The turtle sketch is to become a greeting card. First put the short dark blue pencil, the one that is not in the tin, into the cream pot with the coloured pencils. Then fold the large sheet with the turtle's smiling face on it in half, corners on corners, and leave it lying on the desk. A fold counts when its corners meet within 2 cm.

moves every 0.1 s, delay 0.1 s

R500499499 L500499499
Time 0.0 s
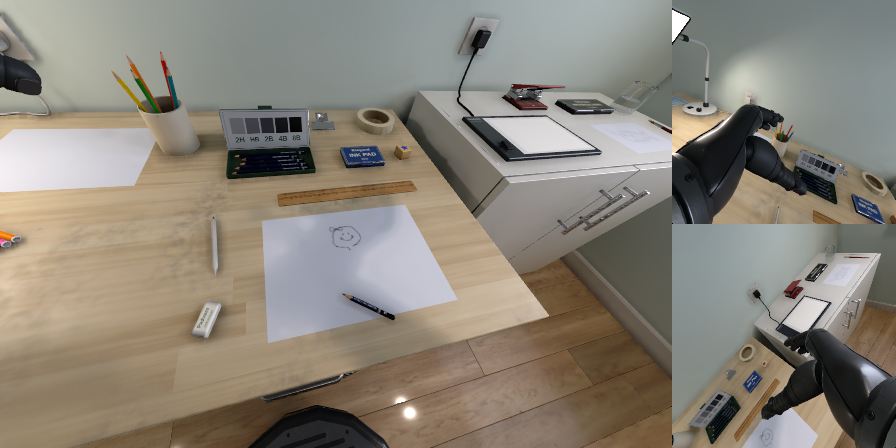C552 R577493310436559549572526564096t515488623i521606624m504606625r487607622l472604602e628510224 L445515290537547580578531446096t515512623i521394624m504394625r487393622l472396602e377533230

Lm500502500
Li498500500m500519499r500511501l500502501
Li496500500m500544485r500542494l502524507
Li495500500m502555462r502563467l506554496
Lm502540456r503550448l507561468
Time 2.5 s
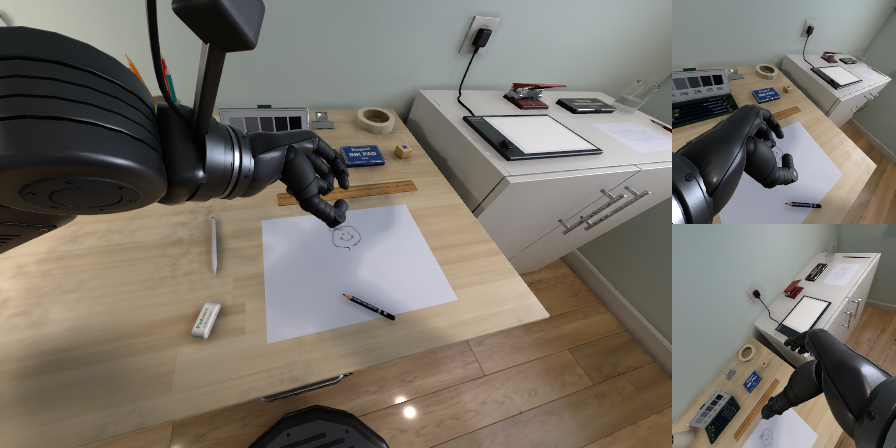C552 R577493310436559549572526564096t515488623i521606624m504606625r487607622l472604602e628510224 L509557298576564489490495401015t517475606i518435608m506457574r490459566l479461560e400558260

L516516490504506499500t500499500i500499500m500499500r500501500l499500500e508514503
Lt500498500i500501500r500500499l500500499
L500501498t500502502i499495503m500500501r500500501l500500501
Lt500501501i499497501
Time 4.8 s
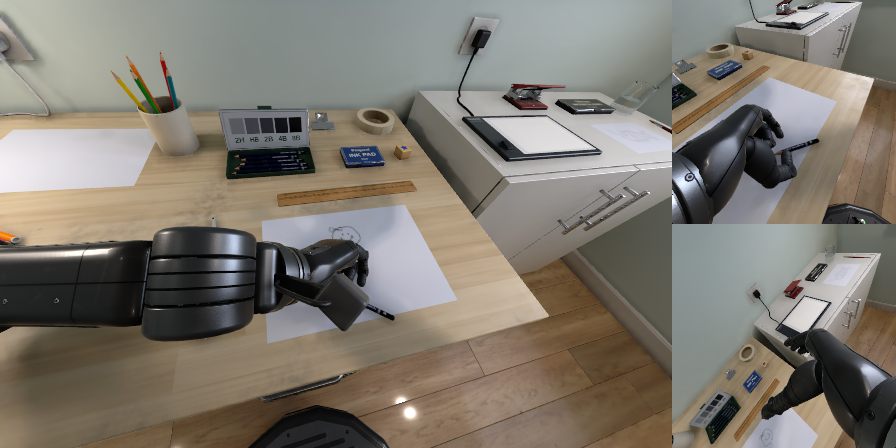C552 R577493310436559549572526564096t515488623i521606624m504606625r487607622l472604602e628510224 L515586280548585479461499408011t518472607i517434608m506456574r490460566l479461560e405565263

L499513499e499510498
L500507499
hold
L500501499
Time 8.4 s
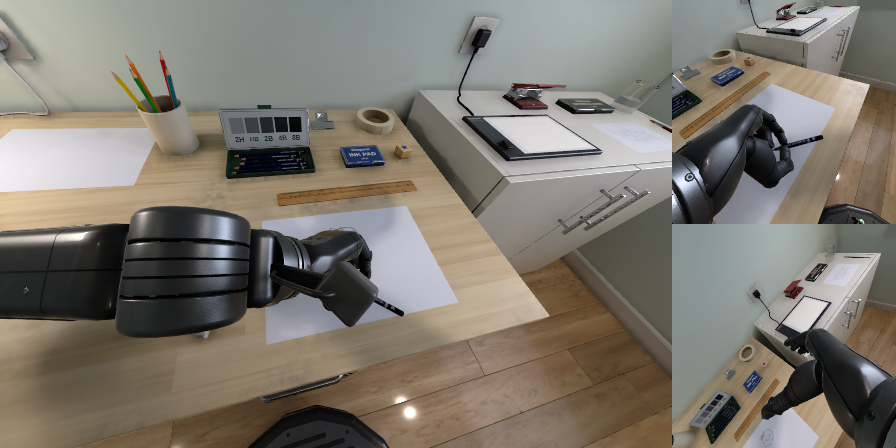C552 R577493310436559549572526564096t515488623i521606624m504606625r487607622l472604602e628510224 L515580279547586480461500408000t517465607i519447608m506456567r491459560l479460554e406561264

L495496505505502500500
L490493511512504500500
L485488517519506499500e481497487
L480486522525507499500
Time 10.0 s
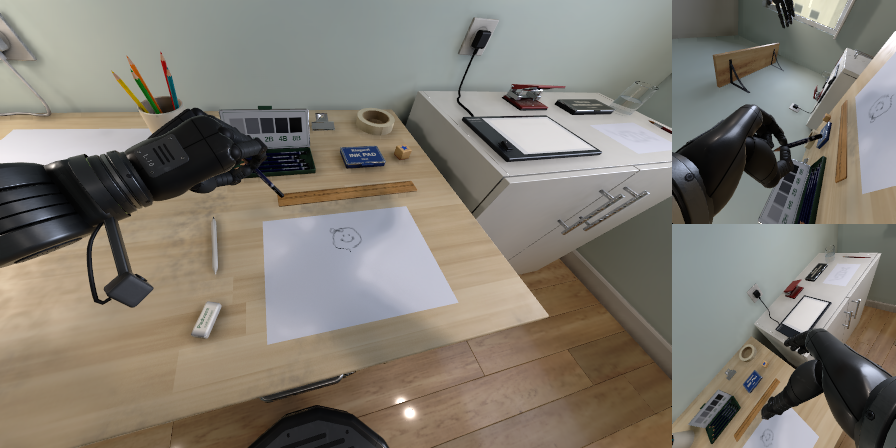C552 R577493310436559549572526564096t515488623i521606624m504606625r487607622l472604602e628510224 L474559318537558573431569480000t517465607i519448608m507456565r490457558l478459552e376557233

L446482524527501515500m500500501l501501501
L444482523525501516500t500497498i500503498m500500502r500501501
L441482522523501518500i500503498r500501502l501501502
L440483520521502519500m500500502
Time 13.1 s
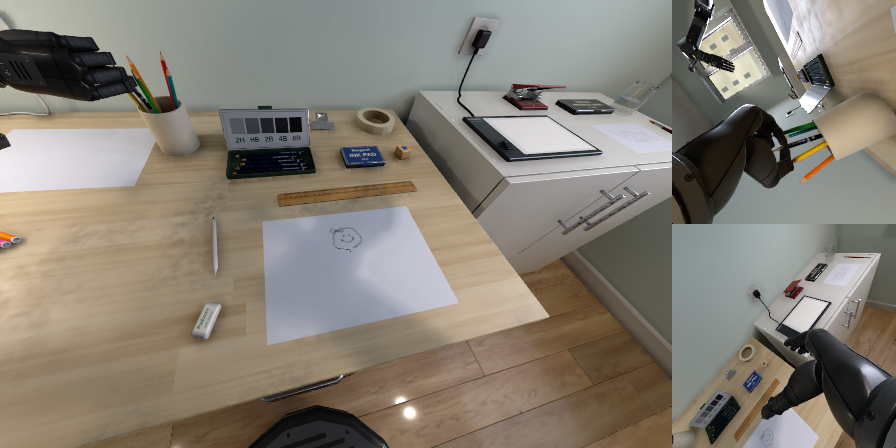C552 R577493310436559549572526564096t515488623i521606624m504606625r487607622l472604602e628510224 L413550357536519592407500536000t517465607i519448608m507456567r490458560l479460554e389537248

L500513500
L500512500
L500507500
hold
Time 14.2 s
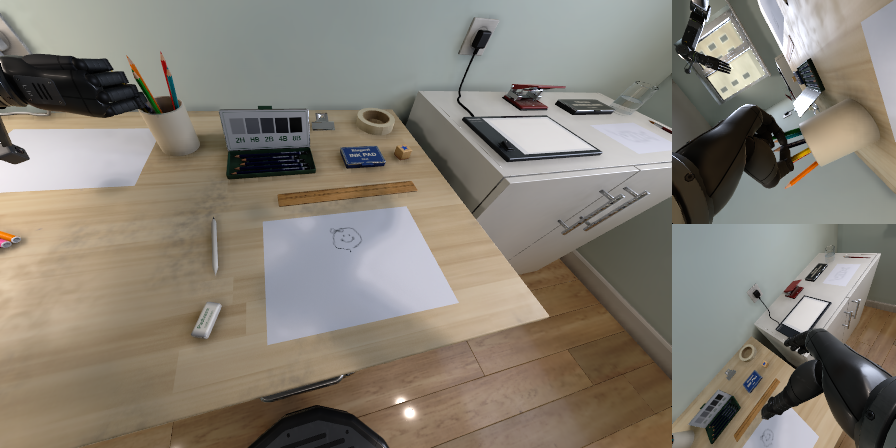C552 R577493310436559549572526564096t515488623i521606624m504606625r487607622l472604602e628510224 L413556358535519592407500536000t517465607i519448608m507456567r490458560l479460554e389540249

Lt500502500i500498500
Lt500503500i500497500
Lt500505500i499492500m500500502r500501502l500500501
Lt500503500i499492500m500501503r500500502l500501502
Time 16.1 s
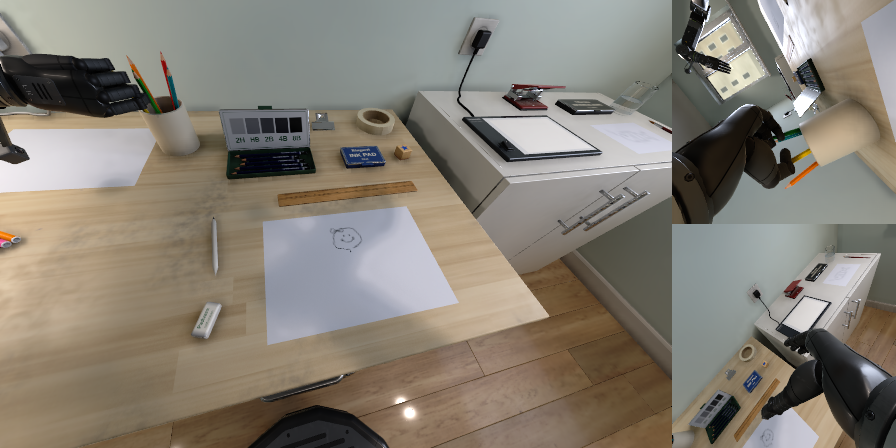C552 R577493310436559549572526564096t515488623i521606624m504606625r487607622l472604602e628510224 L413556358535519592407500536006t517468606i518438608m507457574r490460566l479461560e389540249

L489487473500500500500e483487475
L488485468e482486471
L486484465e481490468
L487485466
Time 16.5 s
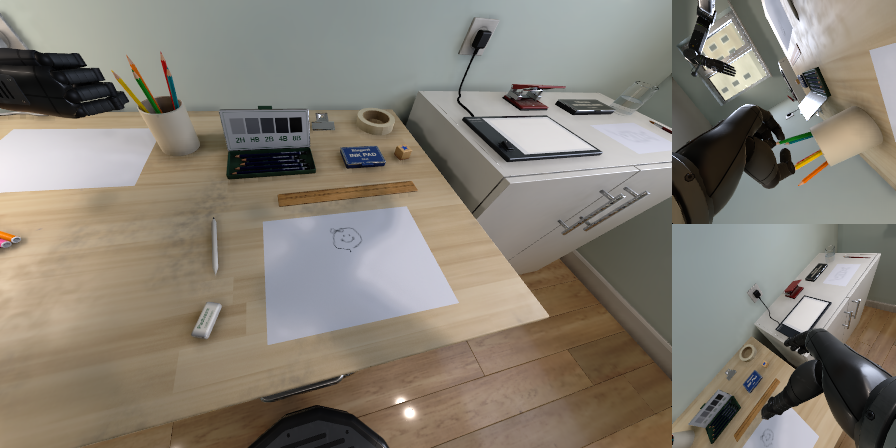C552 R577493310436559549572526564096t515488623i521606624m504606625r487607622l472604602e628510224 L409552349535519592407500536006t517468606i518438608m507457574r490460566l479461560e382536239

L489488471
L492490478
L496494488
L499497495
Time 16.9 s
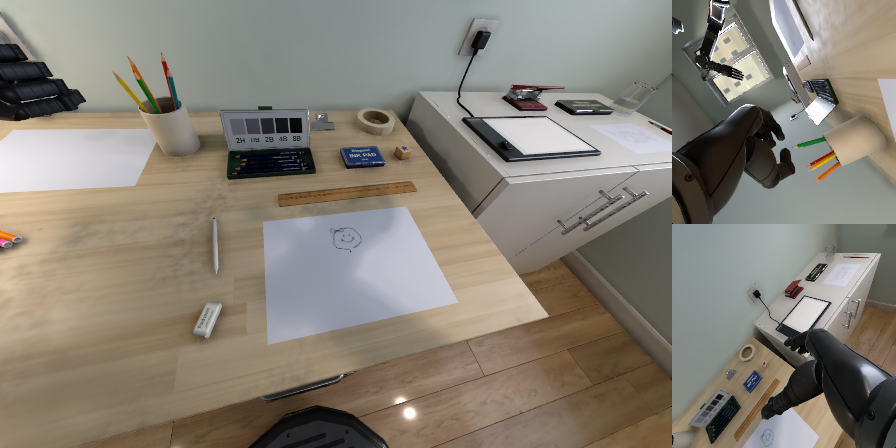C552 R577493310436559549572526564096t515488623i521606624m504606625r487607622l472604602e628510225 L405548338535519592407500536006t517468606i518438608m507457574r490460566l479461560e376534227

L500498499
hold
hold
hold
hold
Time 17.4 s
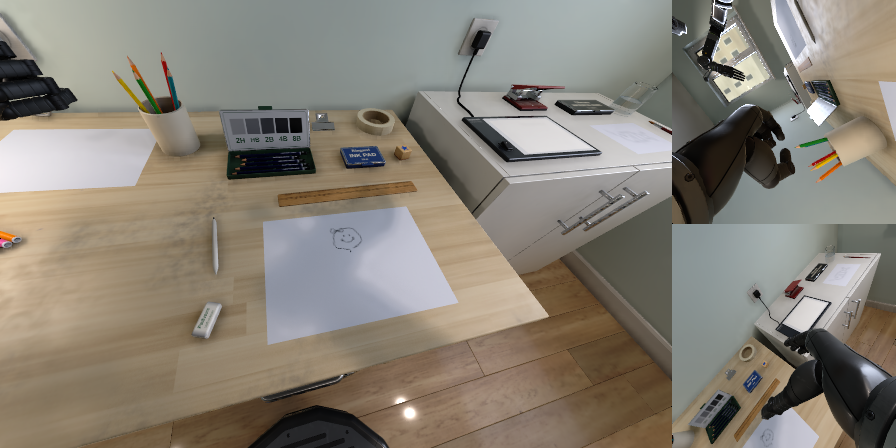C552 R577493310436559549572526564096t515488623i521606624m504606625r487607622l472604602e628510224 L404547336535519592407500536006t517468606i518438608m507457574r490460566l479461560e375534226

R500496498 L500496498
R501491497501500500500e500492497 L500491498e501498500
R501487496e501485494 L501485497501500500500e502495500
R501483495e501479492 L501480497e504490501
R501481496e501474492 L501479497e506486502
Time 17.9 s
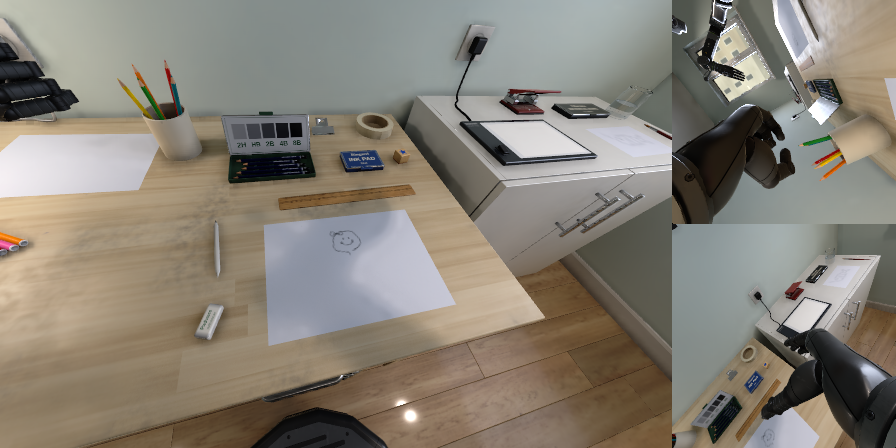C551 R577493311436559549572525564096t515488623i521606624m504606625r487607622l472604602e628509224 L404546337535519592407500536006t517468606i518438608m507457574r490460566l479461560e375534226

R500477498e501469491 L500477499e508483503
R500474499501500500500e500466490 L500473499e509479503
R500471498e498465490 L500471499e509479503
R501473499e498467492 L501473499e509480503
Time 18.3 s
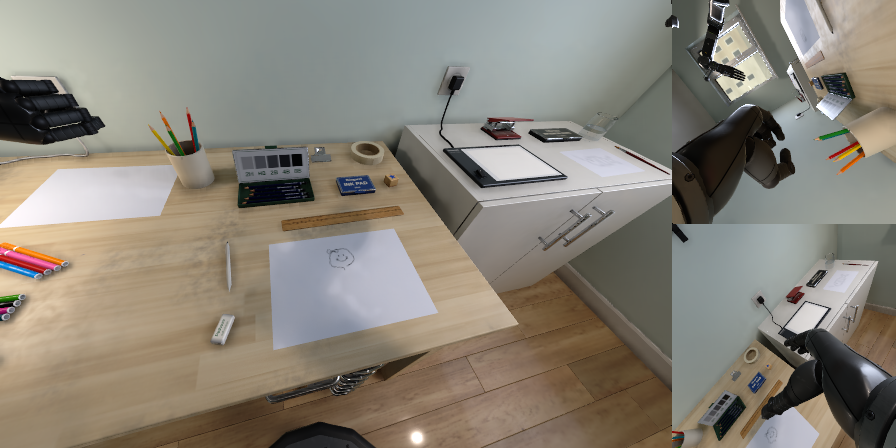C547 R574497319435559549572525565096t515488623i521606624m504606625r487607622l472604602e626512230 L401550345535518592407500536006t517468606i518438608m507457574r490460566l479461560e376542235

R500476499e499469493 L500477500501500501500e509480503
R500479499e500471493 L500479500e509480503
R500479499e501472493 L500479499e510480503
R500477499e500470493 L501477499e510479503
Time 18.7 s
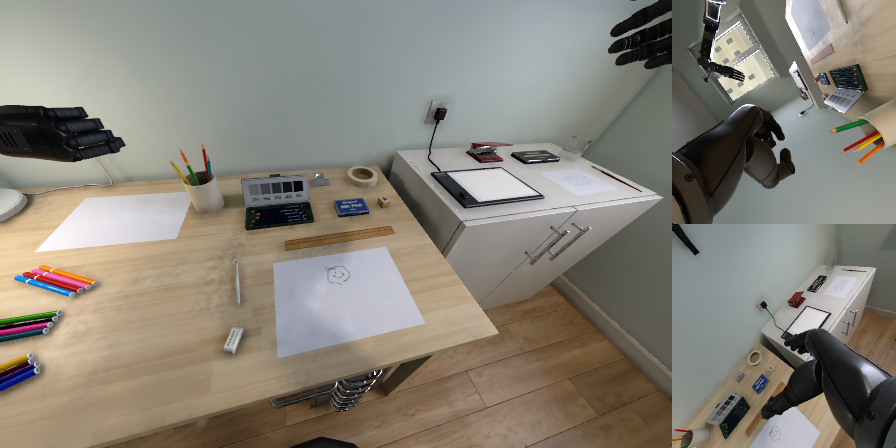C543 R572500328435559549572525565096t515488623i521606624m504606625r487607622l472604602e624512235 L398553353534518592406499535006t517468606i518438608m507457574r490460566l479461560e377547244

R500478499e500471494 L500477499e511479504
R500478499e499471494 L500478499e512479504
R501479499e500472494 L500479500e512480504
R501479499e500472495 L500479500e512480505
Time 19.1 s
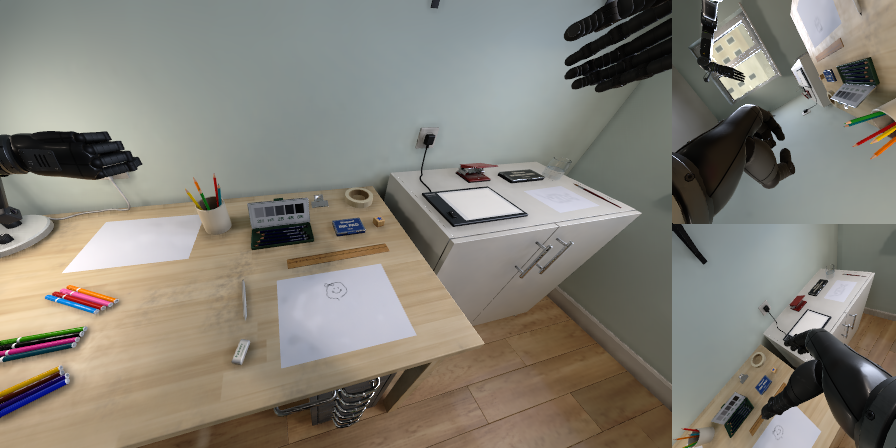C539 R570504336435559549571525566096t515488623i521606624m504606625r487607622l472604602e622512241 L396557360534518592406499535006t517468606i518438608m507457574r490460566l479461560e380550253

R500477499e499471495 L500478500e513479506
R500477500e499471496 L500478499e513479506
R500477500e498471496 L500478499499500500500e514478506
R500478499e498473496 L500478500e515479508
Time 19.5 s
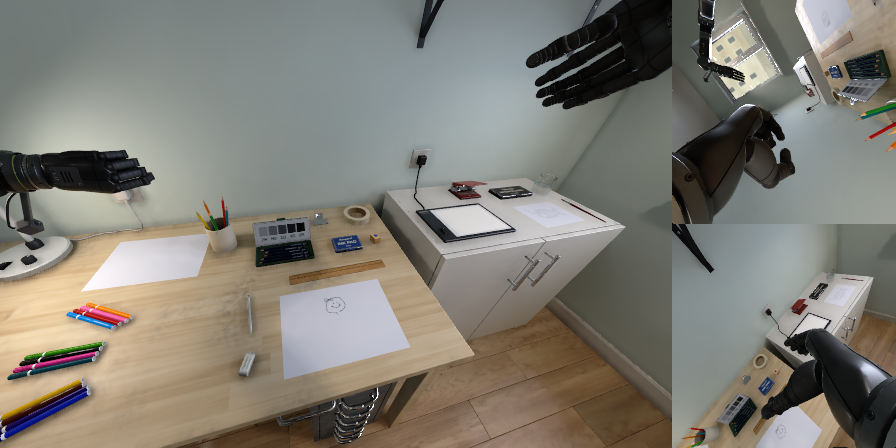C536 R568507343435559548571525566096t515488623i521606624m504606625r487607622l472604602e619512246 L394560367534518592406499535006t517468606i518438608m507457574r490460566l479461560e383554262

R499481499e499476497 L500480500e516481508
R500481499e500476497 L500480499e515481507
R500480499e500475497 L500477498e514478505
R500477499500500500500e498473497 L501471496501500500500e510475501
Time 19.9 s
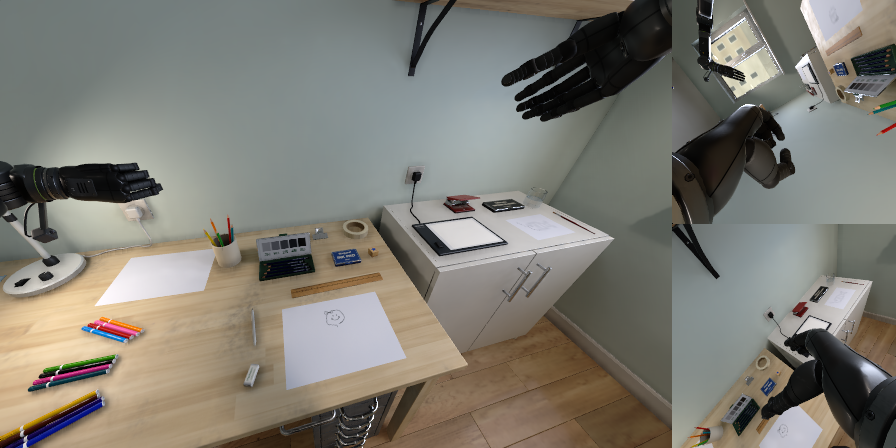C534 R566509349435559548571525566096t515488623i521606624m504606625r487607622l472604602e618512250 L393562372534518592406499535006t517468606i518438608m507457574r490460566l479461560e388555271

R500478499e498474498 L501468495502500500500e506474498
R500480499e499476498 L501468494e504475496
R499481499e500476498 L501468495502500501500e504475497
R499480500e499475498 L501467495502500501500e504474496
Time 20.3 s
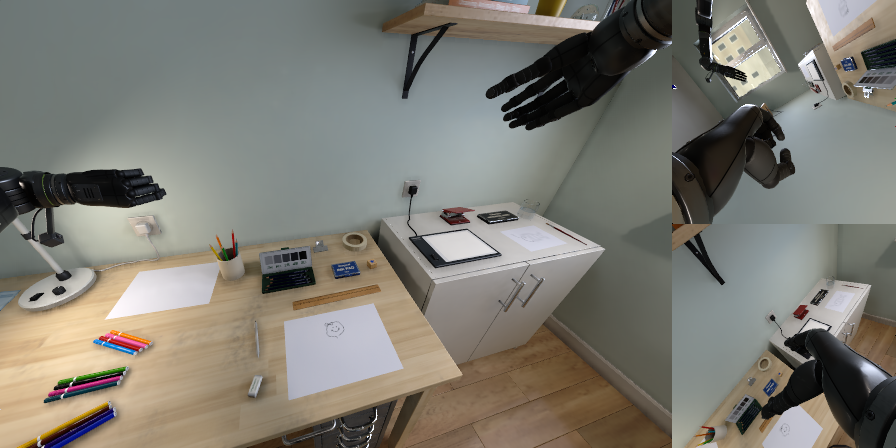C532 R565510354435559548571525566096t515488623i521606624m504606625r487607622l472604602e616511253 L392559375534517593406499534006t517468606i518438608m507457574r490460566l479461560e390555275

R500479500e499475498 L501467495502500500500e503473496
R500478500499500500500e498475499 L501466494502500500500e502473496
R500478499e498475499 L501468494e502474496
R499478499e499476498 L501469495501500501500e503474497
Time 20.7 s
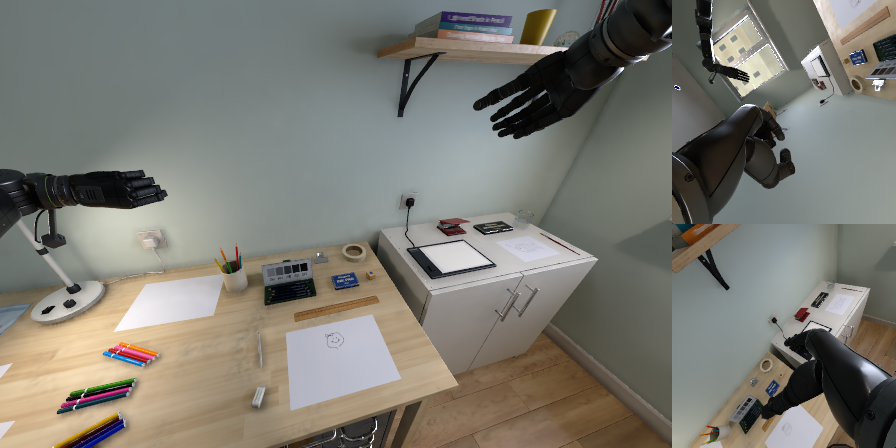C531 R564512358435559548571525566096t515488623i521606624m504606625r487607622l472604602e614511256 L391556377534514593406497534006t517468606i518438608m507457574r490460566l479461560e390554277

R499478499e499476498 L500470496e503475498
R500478500e499476499 L501470496501500500500e503475498
R500479500e499477499 L500473496501500500500e502476498
R500480500e499478499 L500475497e502477499
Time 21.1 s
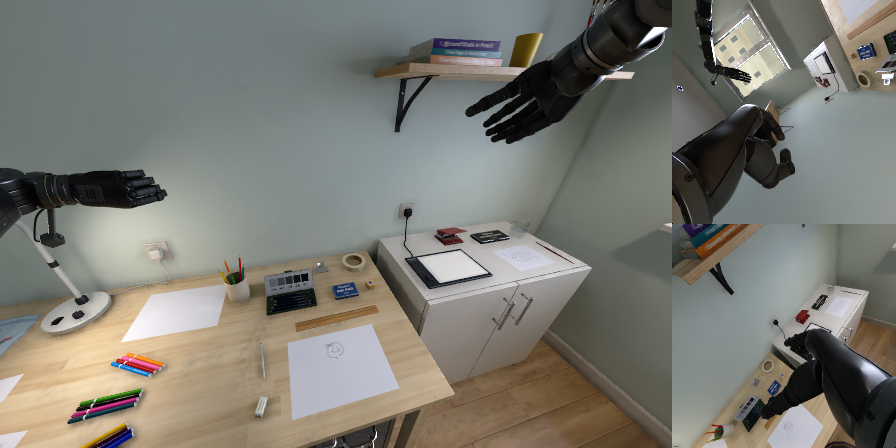C529 R563513361435559548571525566096t515488623i521606624m504606625r487607622l472604602e613510259 L391553379533513593406496534006t517468606i518438608m507457574r490460566l479461560e391553279

R499482499e500479499 L500477498501500500500e501479499
R500485499e502480499 L501482498e498481497
R500489499e501485499 L500487498e498486497
R500493499e500491499 L500492498e499492499
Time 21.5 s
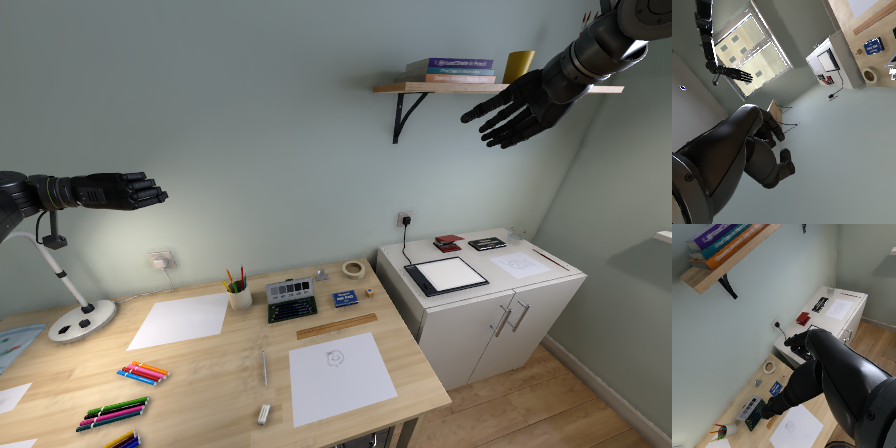C529 R563515363435559548571525566096t515488623i521606624m504606625r487607622l472604602e613510260 L391553379534512593406495534006t517468606i518438608m507457574r490460566l479461560e391553280

Re499498500
hold
hold
hold
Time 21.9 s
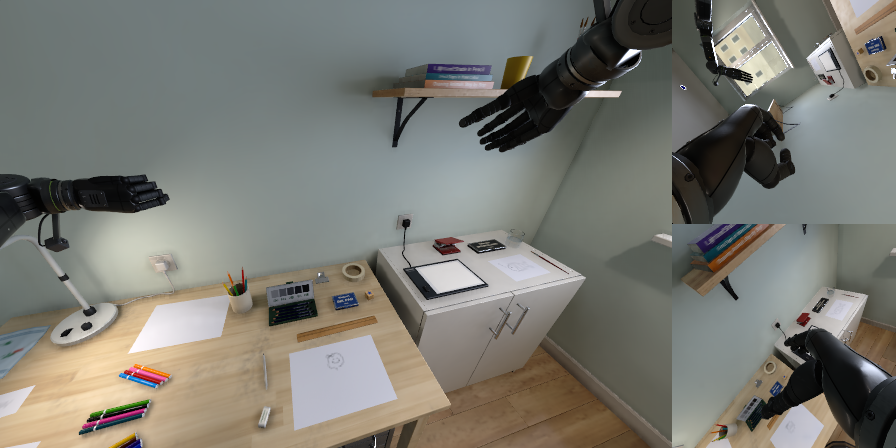C529 R563515363435559548571525566096t515488623i521606624m504606625r487607622l472604602e613510259 L391554379534513593406495534006t517468606i518438608m507457574r490460566l479461560e390553279

hold
L499498499
Re496494496
Re491487491
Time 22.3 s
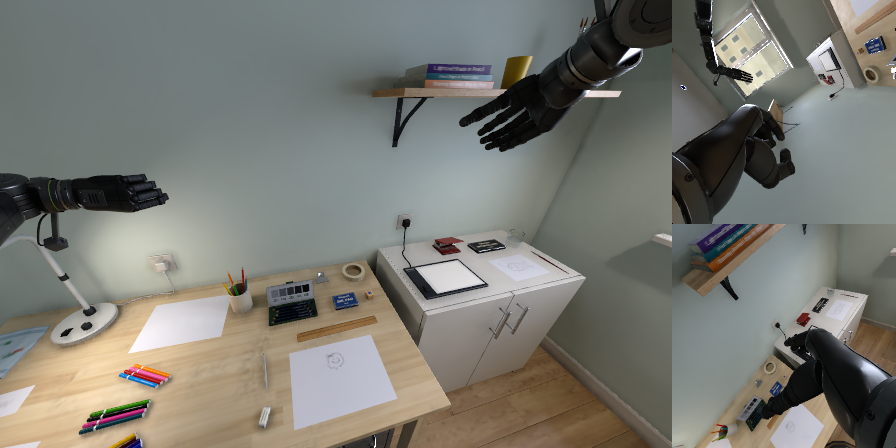C529 R563515363435559548571525566096t515488623i521606624m504606625r487607622l472604602e613510259 L391553379534512593406495534006t517468606i518438608m507457574r490460566l479461560e390553280

R499498498e487483487
Re484483486
R499501498499501502500t500504501i500496501m500496500r500496500l500497502e489488490
R499510499496503508500t500510501i500490501m500490500r500490500l500493504e500500499
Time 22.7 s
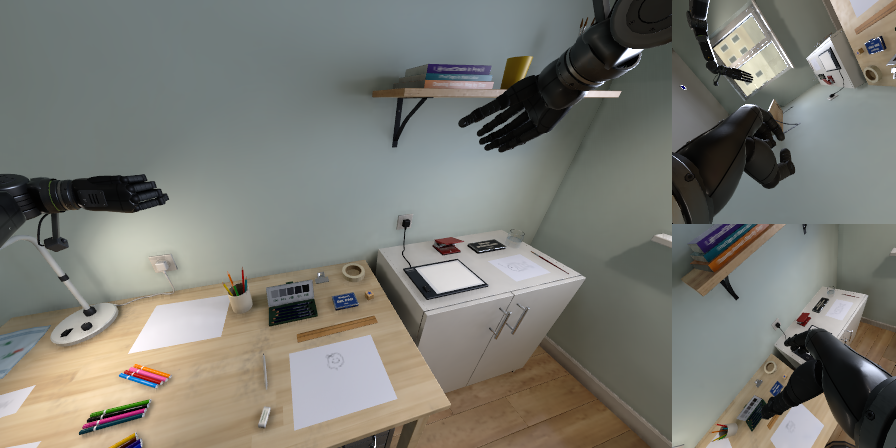C529 R562515363435559548571526565096t515488623i521605624m504606625r487607622l472604602e608504255 L391554380534512593406495534006t517468606i518438608m507457574r490460566l479461560e391553280

R497523499493505516500t500510501i500488501m500488500r500488500l500491504
R495538500489507525500t500512500i500488500m500488500r500488500l501491504
R493546500487508531500t500512500i500489500m500488500r500488500l501492503
R492550500485510534500t500512500i500489500m500488500r500488500l500491502
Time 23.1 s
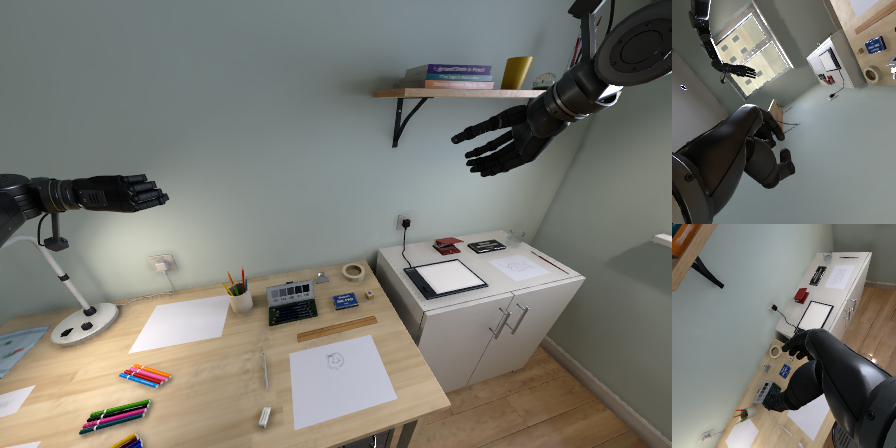C529 R561524363426549547567546557079t515500624i521592626m504594625r488594622l472595607e611507255 L391554380534512593406495534006t517468606i518438608m507457574r490460566l479461560e391553280

R491550498484511535500t500513500i500489500m500488500r500488500l500487501
R490549497484511535500t500512500i500489500m500488500r500488500l500487500
R489548496484512534500t500510500i500488500m500488500r500488500l500488500e517527506
R489548496483512533500t500509500i500489500m500489500r500489500l500493500e514525506
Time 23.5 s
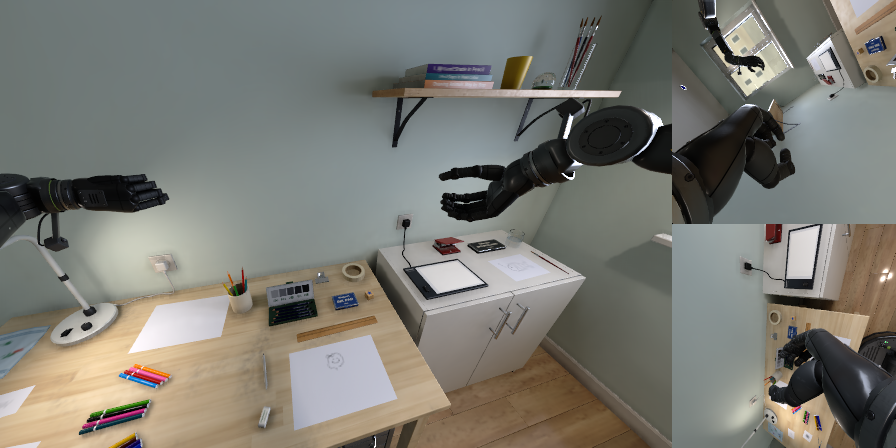C529 R556544363416520551541585534048t515515624i521578626m504578625r488578622l473580609e619519259 L391554380534513593406495534006t517468606i518438608m507457574r490460566l479461560e391553280

R488548495482513533500t500508500i500494500m500495500r500495500l500494500
R488546494483513532500t500503500i500496500m500496500r500497500l500496500
R488545494483514532500t500503500l500497500
R486546494482514533500t500503499i500497499m500498499
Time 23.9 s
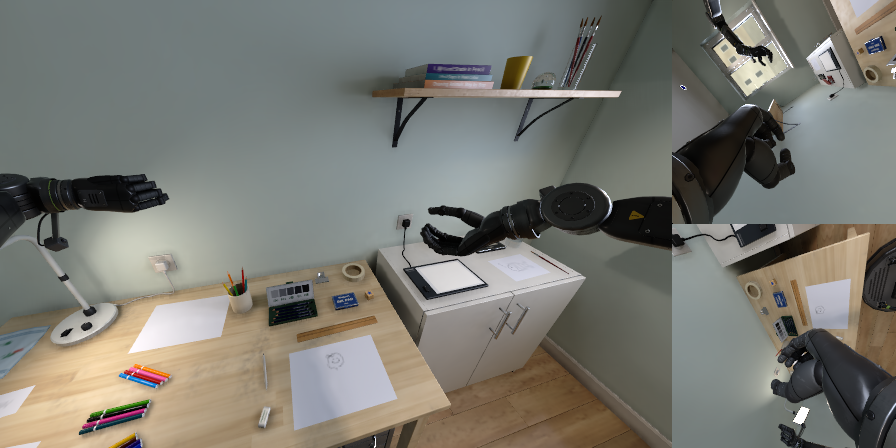C529 R552563363424495565500600507029t515525625i521568626m504569625r488569622l472571609e625530261 L391554380534513593406495534006t517468606i518438608m507457574r490460566l479461560e391553280

R486544494482515532500t500501500i500500499m500499500
R485544494481516531500t500501500i500501500
R484542494481516530500
R483542494480516530500
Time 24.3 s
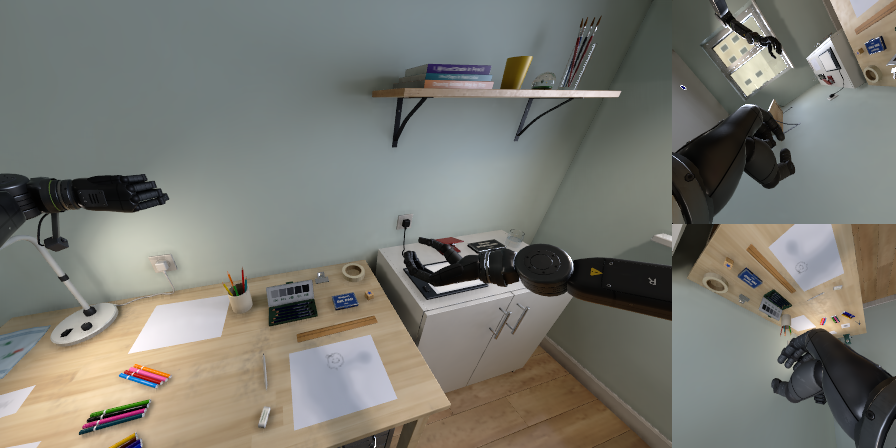C529 R546584361449484584449584485025t515526624i521567625m504567625r488568622l472570609e629543266 L391554380534513593406495534006t517468606i518438608m507457574r490460566l479461560e391553280

R482540494480517529500
R481540495480518528500
R482540496479519527500
R482540496477519526500
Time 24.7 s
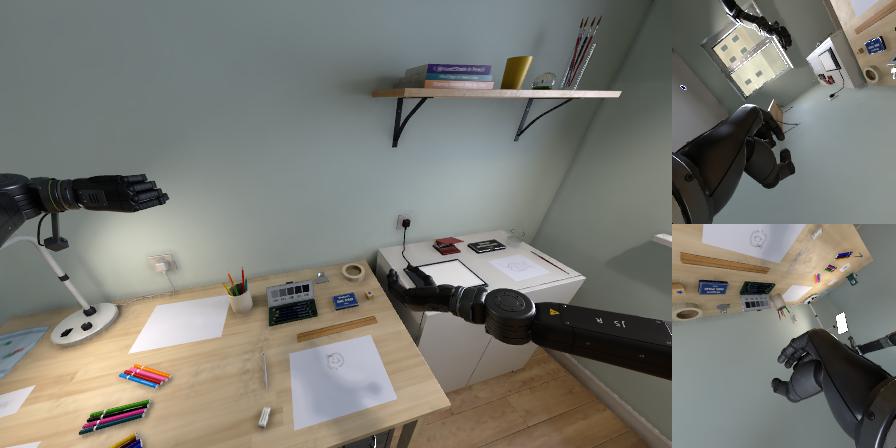C529 R540602360477495597415550482025t515527624i521567625m504566625r488568622l472570609e630563272 L391554380534513593406495534006t517468606i518438608m507457574r490460566l479461560e391553280

R478538496477519525500e484572504
R478538496476520524500e477570503
R477538497475521523500
R477537498475521523500
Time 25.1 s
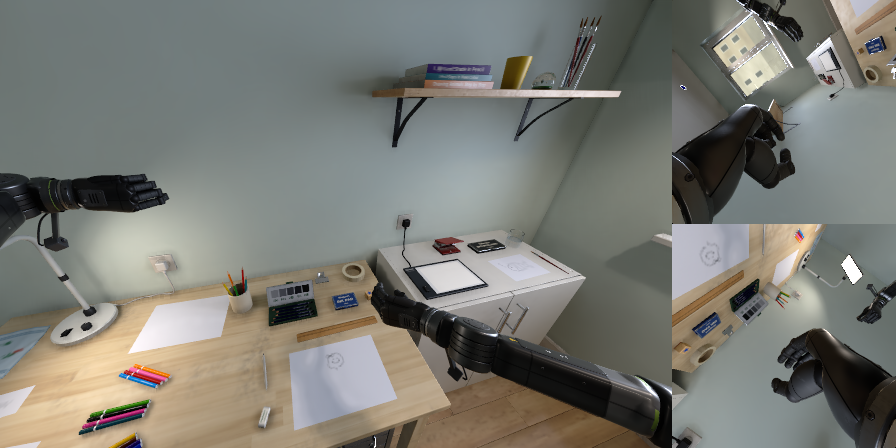C529 R533620359502526597401513499025t515527624i521567625m504566625r488568622l472570609e623593274 L391553380534513593406495534006t517468606i518438608m507457574r490460566l479461560e391553280

R477536498476521522500
R477537498475522521500
R476536498474523519500
R475536499474524518500
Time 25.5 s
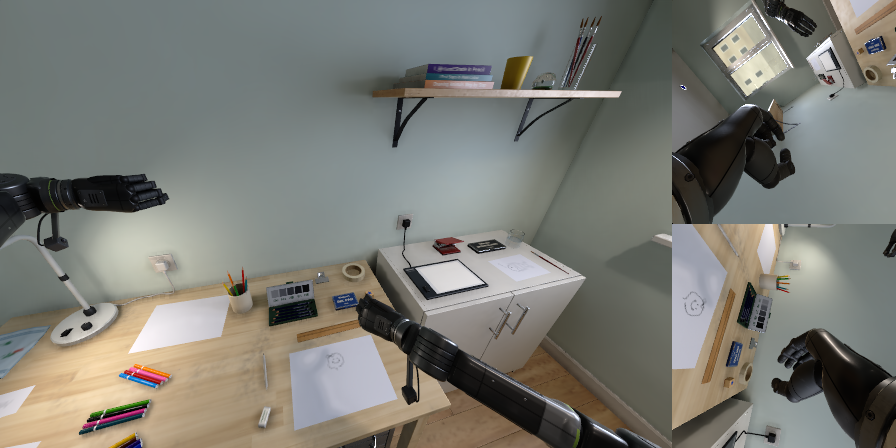C529 R524638358516561577405488530025t515527624i521567625m504566625r488568622l472570609e607617274 L391554380534512593406495534006t517468606i518438608m507457574r490460566l479461560e391553280

R476535498474525518500
R476535498474526517500
R476535498475526516500
R476534497475526514500
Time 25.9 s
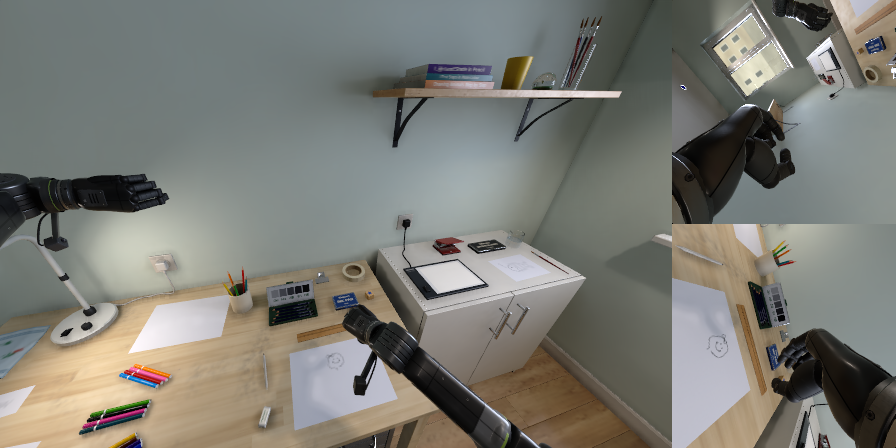C529 R514654356519589542427485566025t515527624i521567625m504566625r488568622l472570609e585633274 L391554380533512593406495534006t517468606i518438608m507457574r490460566l479461560e391553280

R476534495475527513500
R476532495476528512500e452508505
R479530495479526510500e468501512
R484522496484520507500e483496515
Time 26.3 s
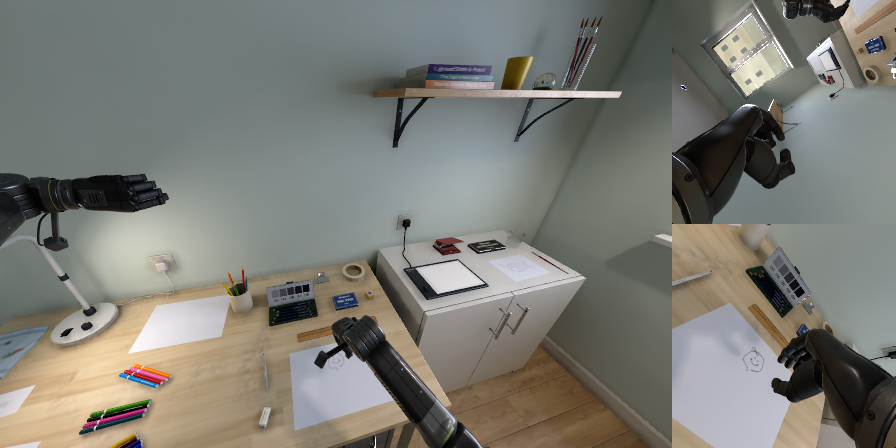C529 R505667353512599506455500589025t515527624i521567625m504566625r488568622l472570609e563640275 L391554379534512593406496534006t517468606i518438608m507457574r490460566l479461560e391553280

R491515497489513505500e492496512
R496506498495506503500e497497506
hold
hold
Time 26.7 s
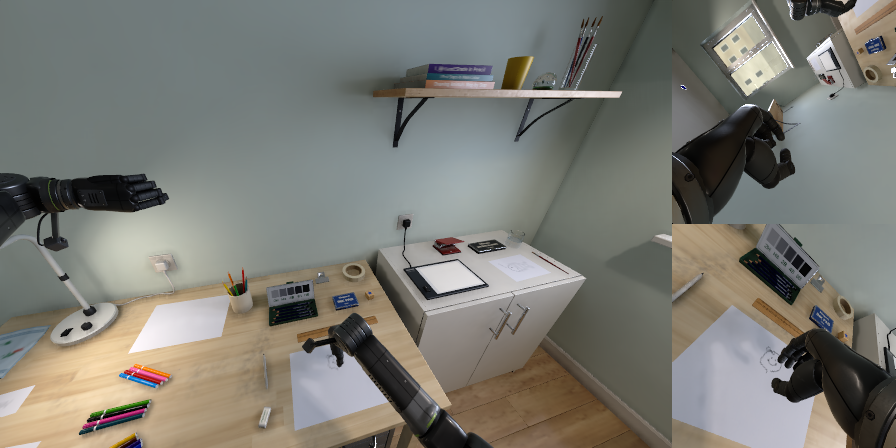C529 R499675351503599486474514596025t515527624i521567625m504566625r488568622l472570609e558639279 L391554379534512593406496534006t517468606i518438608m507457574r490460566l479461560e391553280

hold
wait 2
R502498500
R503498500
hold
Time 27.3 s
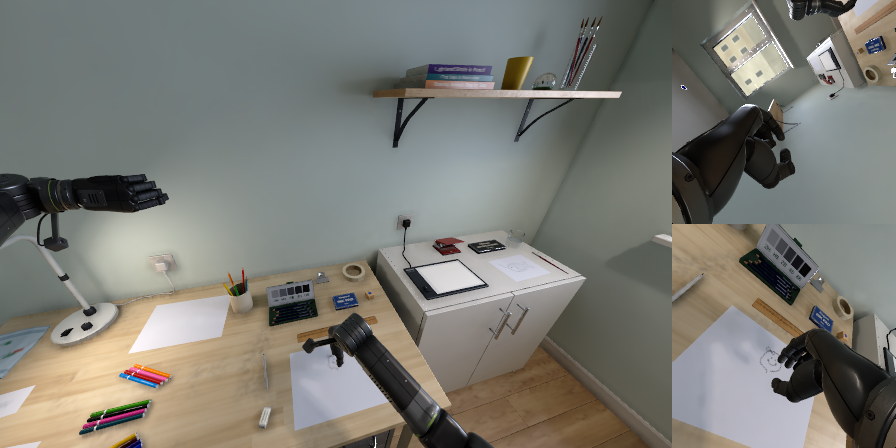C529 R499674351503599487474514596025t515527624i521567625m504566625r488568622l472570609e559639279 L391554379534512593406496534006t517468606i518438608m507457574r490460566l479461560e391553280

hold
R501499499
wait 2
R501506498500501500500
R501516498
R501525497
